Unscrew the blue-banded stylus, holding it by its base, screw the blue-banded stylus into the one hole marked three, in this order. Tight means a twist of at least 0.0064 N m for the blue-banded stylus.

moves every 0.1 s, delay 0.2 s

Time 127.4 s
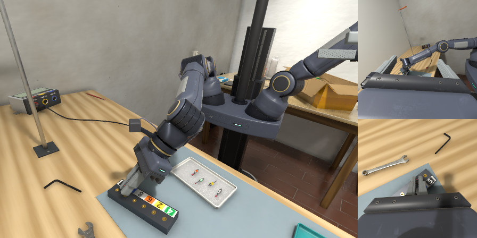C527 R474591330441576474459500591006e518533423 L583503356405507530530532590110e661481412

R500499502499500500508
hold
hold
hold
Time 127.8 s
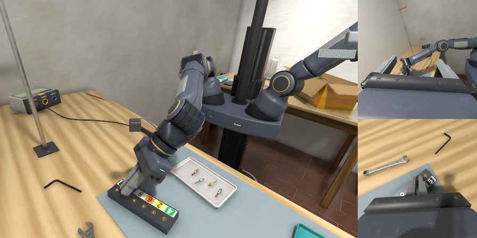C527 R474591330441576473459500591006e518532423 L583503356405507530530532590110e662481412

hold
hold
hold
R500499501500497500500
R499499501500487500500
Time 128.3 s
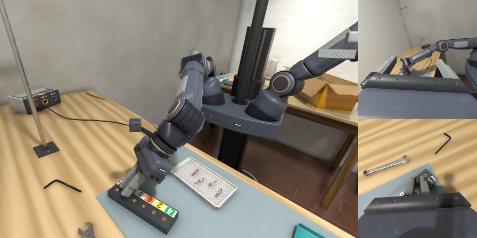C527 R474591330441576473459500591014e518532423 L583503356405507530530532590110e662481412

R499499502500478500500e481464514
R500499502500469499500
R502500501501460499500
R501500501500457500500
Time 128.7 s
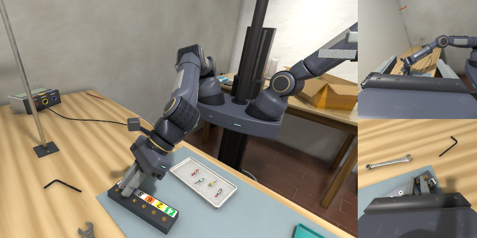C527 R474591330447576463443500582014e514523427 L583503356405507530530532590110e662481412

R501499500500460500500
R501498500500463499500
R501498501499465499500
R500499501499465499500
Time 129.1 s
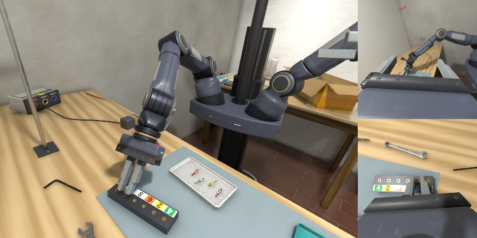C527 R475591330476577440407499536014e495517438 L583503356405507530530532590110e662481412

R499499501500466500500
R499499501500470500500
R500500502500473499500
R502500502499481499500
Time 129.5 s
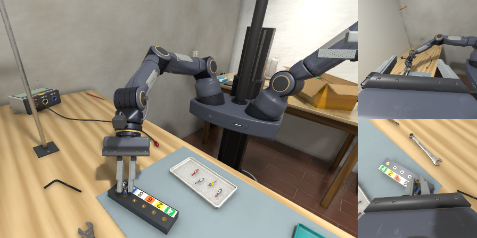C527 R475590330513577437402499479014e481536442 L583503356405507530530532590110e662481412

R502500502499492500496
R500499502
R499499502
R500500502500500500497
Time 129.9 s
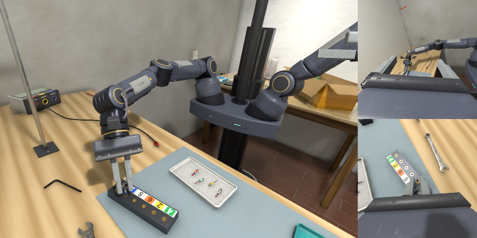C527 R475591330527576441409500458014e485542438 L583503356405507530530532590110e662481412

hold
hold
hold
R499499501500508500497
R499499501500519500500
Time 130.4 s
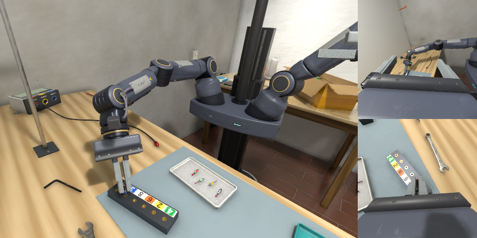C527 R475591330527576441409500458007e485542438 L583503356405507530530532590110e662481412

R499499501500527500500e489470514
R499499501500532500506
R499500501500534499500
R500500502500535499500
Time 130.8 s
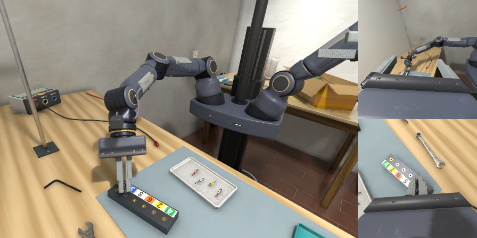C527 R475591330511577437402499482006e481534444 L583503356405507530530532590110e662481412

R499500502500535499500
R499500502500536499500
R499500502500539499500 L500499502
R499500502500539499500e549510474
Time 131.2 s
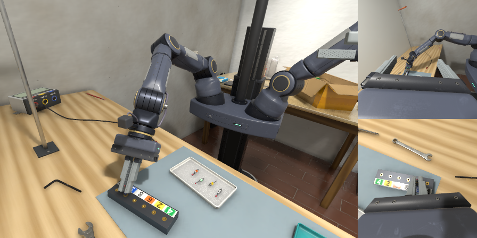C527 R474591330479576439405499532006e492518439 L583503356405507530530532590110e662481411

R498499502500537499500
R498499502500533500500
R499499502499526500500
R500499502499514500500
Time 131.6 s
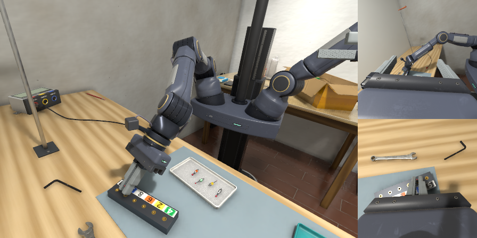C527 R474591330450577460438500579006e512521428 L583504356405507530530532590110e662481412

hold
hold
R500499502500500500510
R500499502500500500508
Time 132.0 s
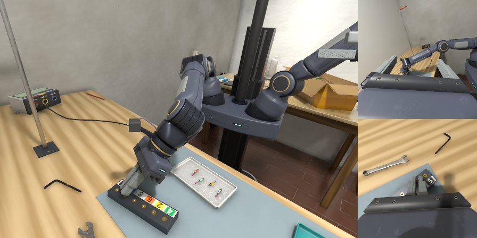C527 R474591330441576473459500591006e519532423 L583503356405507530530532590110e661481412

hold
hold
hold
R500500502
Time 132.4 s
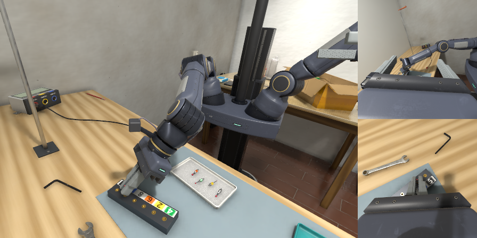C527 R474591330441576473459500591007e519532423 L583503356405507530530532590110e662481412

hold
R499500501500493500500
R500499501500483500500
R500498502500475500500
R500499502500465499500
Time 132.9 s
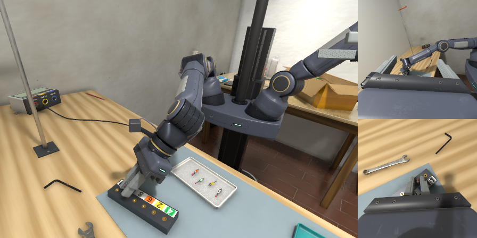C527 R474591330443576469452500588014e515526425 L583504356405507530530532590110e662481412

R501500501500458499500
R502499500500459499500
R502499500499462500500
R501499500499464500500
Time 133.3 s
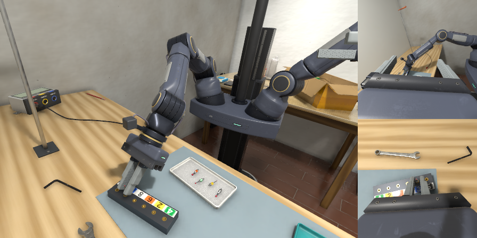C527 R474591330463577448418500557014e503516434 L583503356405507530530532590110e662481412

R500498501500465499500
R499499501500465499500
R499499501499468499500
R500500502499471499500
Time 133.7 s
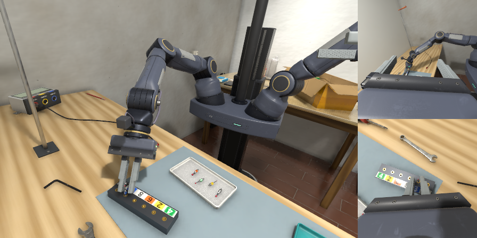C527 R475591330497577436400499504014e484526443 L583503356405507530530532590110e662481412

R500500502500476500500
R501500502500485500500
R501500502500495500496
R500499502
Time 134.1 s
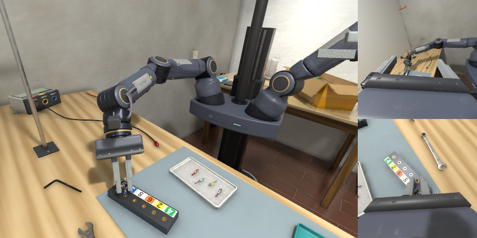C527 R475590330525577441408500462014e484541439 L583503356405507530530532590110e662481412

hold
hold
R500499501499500500497
hold
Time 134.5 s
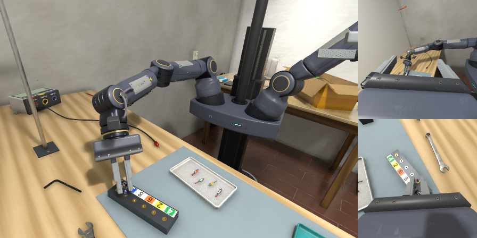C527 R475591330527577442409500458010e486542438 L583503356405507530530532590110e662481412

R500499502500500500497
hold
R500499501500503500500
R500499501500513500506
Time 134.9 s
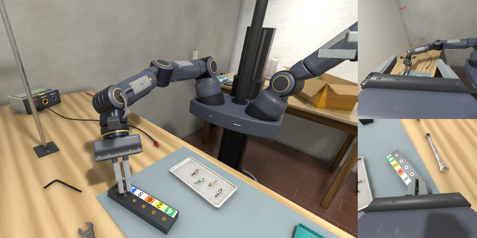C527 R475591330527576442409500458006e486542438 L583503356405507530530532590110e662481412

R499499501500522500500e484476516
R499499501499529500500
R499499501500533500500
R499500501500534499500
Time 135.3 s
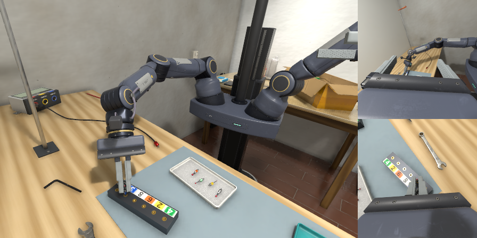C527 R475591330516577438403500475006e481536443 L583503356405507530530532590110e662481412

R500500502500535499500
R499500502500536499500
R499499502500537499500e551486475
R499499502500539499500
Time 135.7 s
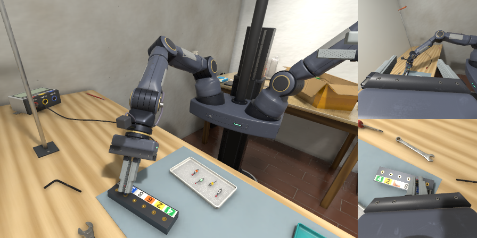C527 R475591330483576437403499525007e489520440 L583503356405507530530532590110e662481412

R499499502500539500500
R499499502500535500500
R499499502499530500500
R499499502499522499500
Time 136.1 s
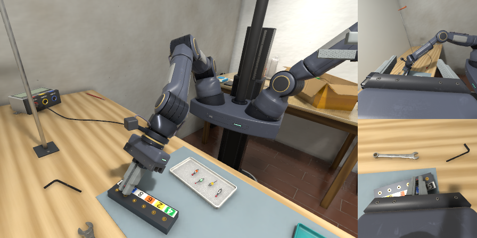C527 R474591330452576457432500574006e510519429 L583503356405507530530532590110e662481412

R500499502
R500499502500502500500
hold
hold
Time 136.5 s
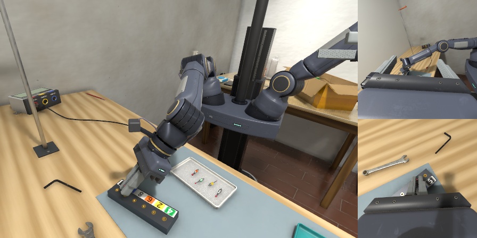C527 R474591330442577473459500591006e518532423 L583504356405507530530532590110e661481412

hold
R500499502500500500510
R500499502500500500508
hold
hold
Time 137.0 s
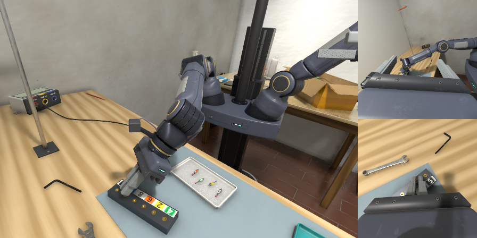C527 R474591330441577474459500591006e519533423 L583503356405507530530532590110e662481412

hold
hold
R500499501500494500500
R500499501500483500500
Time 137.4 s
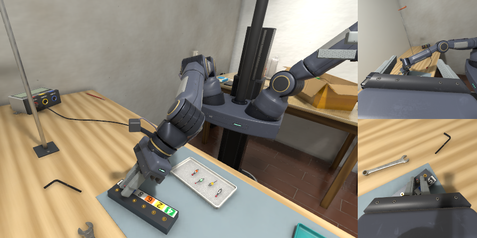C527 R474591330441577474459500591014e519533423 L583503356405507530530532590110e662481412

R499499502499476500500
R500499502499467499500
R502500501500458499500
R501499501500457500500
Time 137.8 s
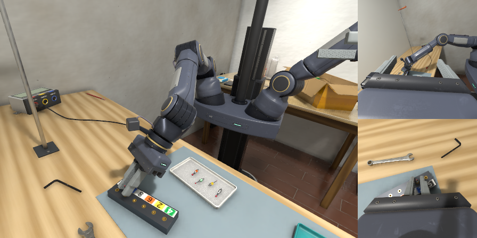C527 R474591330450576458435500576014e512522427 L583503356405507530530532590110e661481412

R501499500500461500500
R501498500500464499500
R500498501500465499500
R500499501499465500500
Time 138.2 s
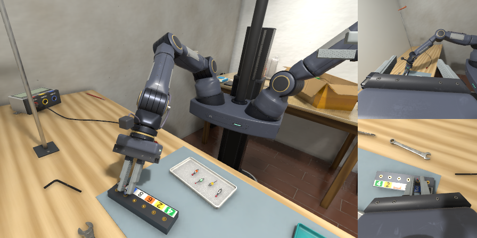C527 R475591330483577438403499525014e492518439 L583503356405507530530532590110e662481412

R500500501499468500500
R500500501500471499500
R501499502500475499500
R501500502499484500500
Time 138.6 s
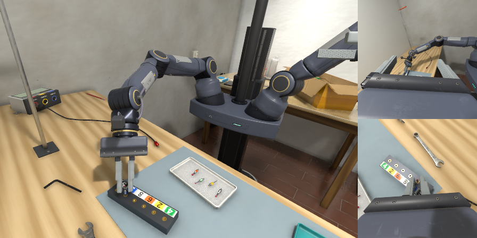C527 R475591330515577438403499476014e481534444 L583503356405507530530532590110e662481412

R500500502499494500496
hold
hold
hold
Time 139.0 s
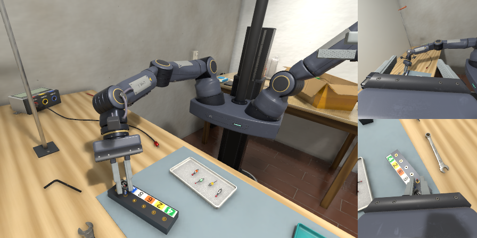C527 R475591330527576441409500458014e485542438 L583503356405507530530532590110e662481412

R500499501500500500497
hold
R500499501500500500497
hold
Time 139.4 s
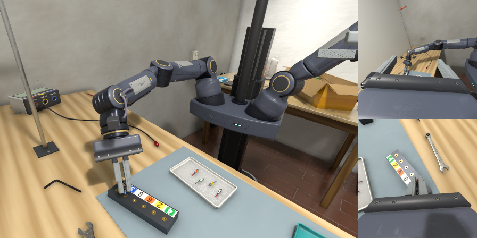C527 R475591330527576441409500458007e486543438 L583503356405507530530532590110e662481412

R500499501500502501500
R500498501500512501506
R499499501500522500500e483476517
R499499501499529499500
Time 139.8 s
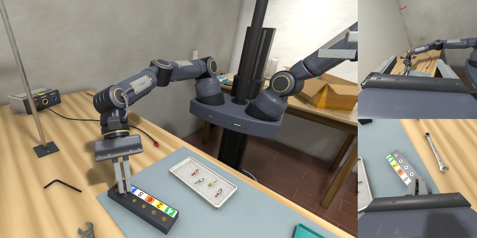C527 R475591330525577441408500461006e485542438 L583503356405507530530532590110e662481412

R499499501499532499500
R500499501500534500500
R500500502501535499500
R499500502500535499500e545472479
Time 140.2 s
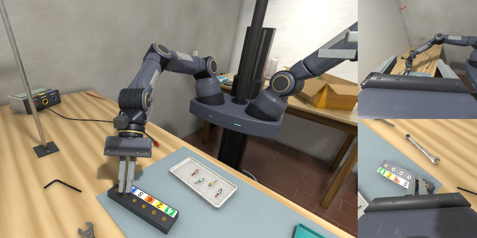C527 R475591330497576435400499504007e482529444 L583503356405507530530532590110e662481412

R499500502500537499500
R499499502500538499500
R499499502500538500500
R499499502500536500500
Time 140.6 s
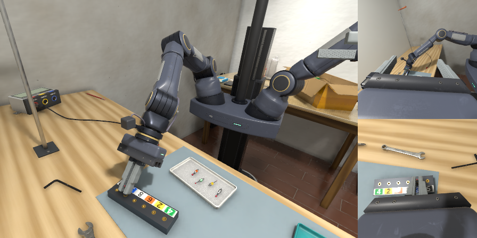C527 R474591330460577449421500561006e505517432 L583504356405507530530532590110e662481412

R499499502499531500500
R499499503499523500500
R500499502499511500500
R500499502
